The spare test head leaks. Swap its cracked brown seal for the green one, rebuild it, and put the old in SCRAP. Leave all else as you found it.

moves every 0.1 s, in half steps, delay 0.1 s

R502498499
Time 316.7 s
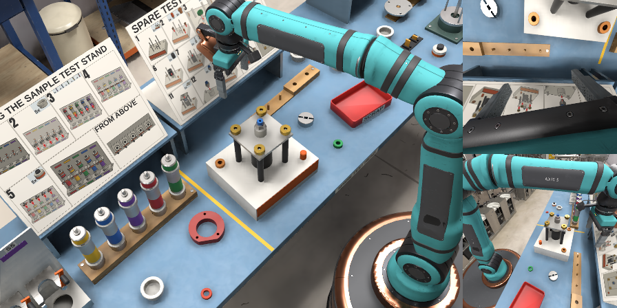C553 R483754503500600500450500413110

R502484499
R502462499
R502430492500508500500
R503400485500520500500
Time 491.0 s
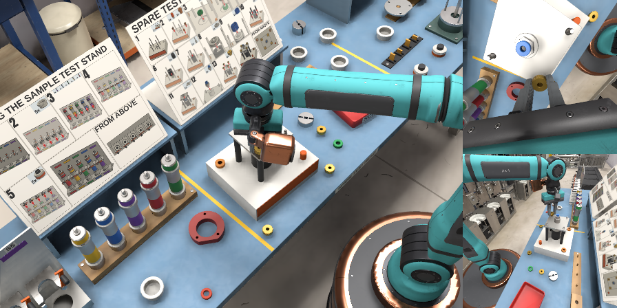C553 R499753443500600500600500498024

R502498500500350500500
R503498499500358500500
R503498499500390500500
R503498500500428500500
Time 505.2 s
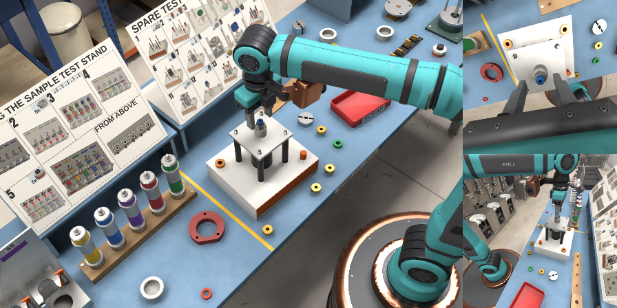C553 R500745458500600500575500566048

R503560500
R503546500
R503526500
hold
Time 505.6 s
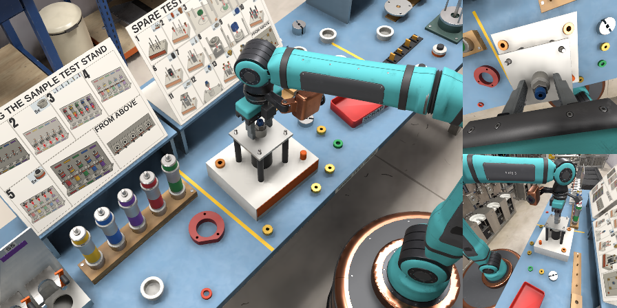C553 R500754458500600500575500566048

hold
R501498499500500500460
R501498499500500500460
R501498499500500500460
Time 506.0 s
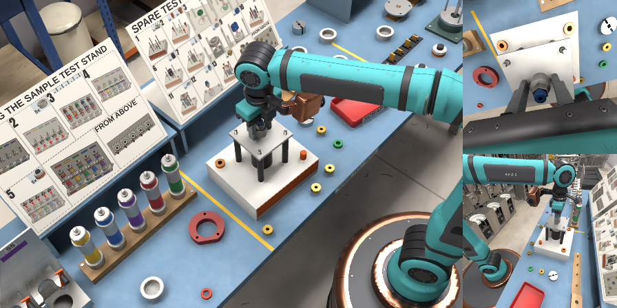C553 R500755458500600500575500566032

R501498499500500500490
R501498499500500500490
R501498499500500500490
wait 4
R503478500
R501454499
R500422492
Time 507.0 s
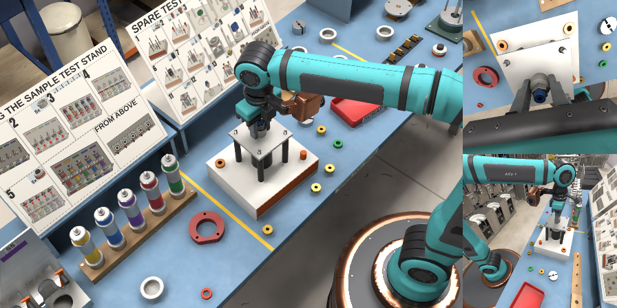C553 R500754458500600500575500566032

R496402477
R485416445
R477448413
R469490385
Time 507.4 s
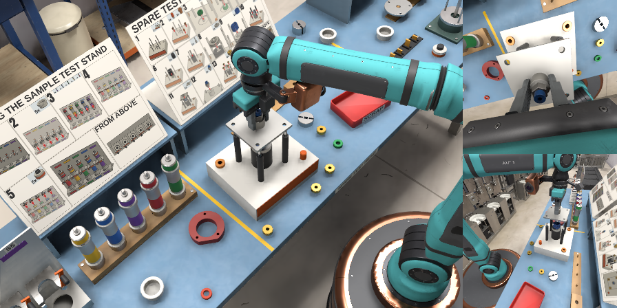C553 R499741454500600500575500566032

R463518370
R461534362
R461542361
R462544360
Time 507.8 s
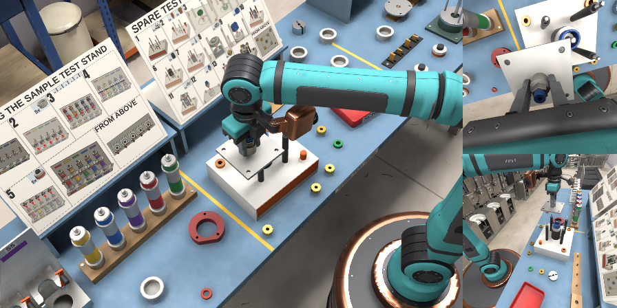C553 R493744434500600501575499566032

R462546360
R463554364
R464564369
R469582382
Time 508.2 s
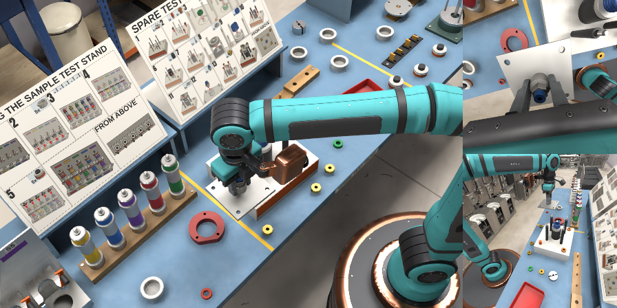C553 R486752412500600501575499566032

R473600396
R479616417
R485630437
R491638461
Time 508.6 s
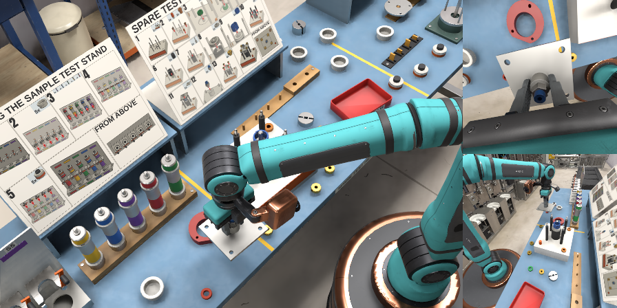C553 R481769395500600500575500566032

R497638479
R499620492
R503592497
R503554500
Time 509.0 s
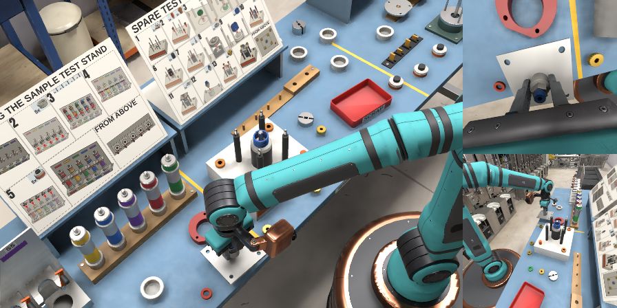C553 R480790391500600500575500566032

R504524501
hold
hold
hold
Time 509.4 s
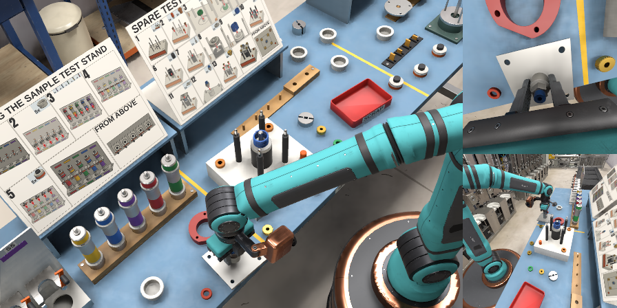C553 R480796391500600500575500566032

hold
hold
hold
R503496503
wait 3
R501502501
R501510501
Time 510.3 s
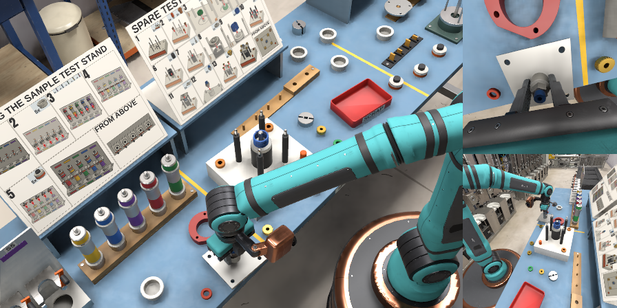C553 R480796392500600500575500566032

R501516501
R503516500
R503510500
hold
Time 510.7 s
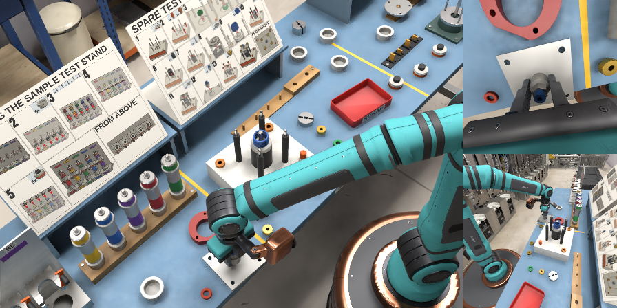C553 R480799392500600500575500566032

hold
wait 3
R501498501501502501516
hold
hold
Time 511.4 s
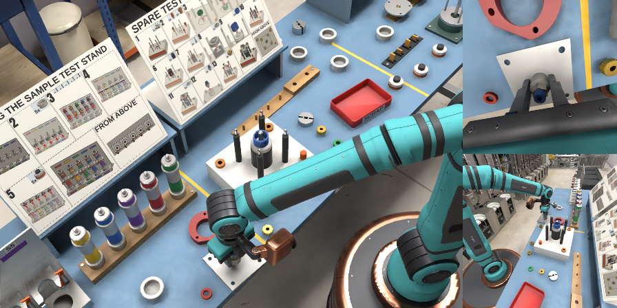C553 R480799392500600500575500566040

R503498500500500500500
hold
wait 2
R502478501
R502454501
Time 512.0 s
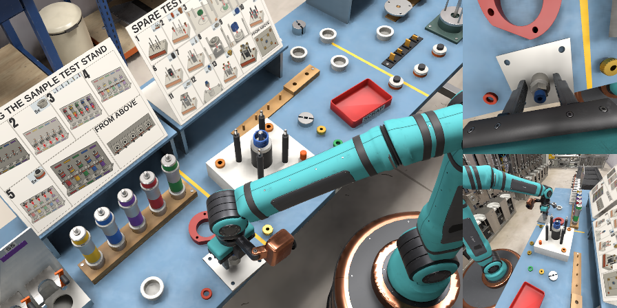C553 R480799392500600500576500566048

R502428501
R504412501
R503396500
R502382501500500500481
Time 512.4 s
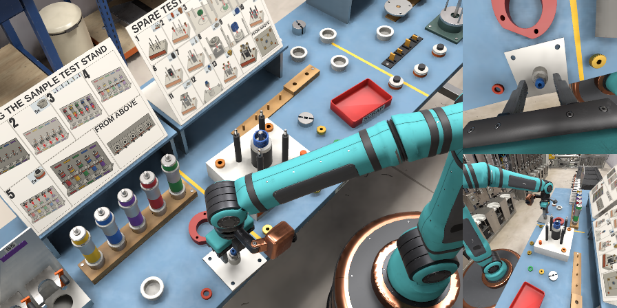C553 R480789392500600500576500566048

R503368505
R507360514
R512362532
R520370554
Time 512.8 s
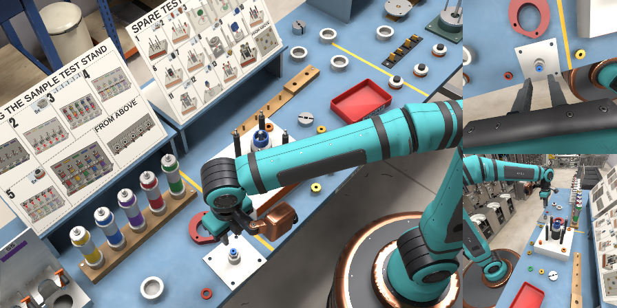C553 R481768393500600500575500566029

R527392582
R534414604
R539444622
R542468634
